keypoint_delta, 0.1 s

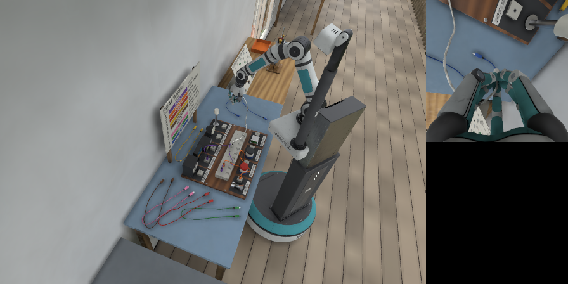R 200 1223 1457, -14 99 9, -61 -16 77, 1, tips 0 -8 145, 8 -2 145, 5 7 145, -5 7 145, -8 -3 145. Base. Camera 2196, 3 76 65, 100 -4 0

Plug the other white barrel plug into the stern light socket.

R478499449520505488473495514t500523482i467510470m481473471r520473470l532510471 B500500500
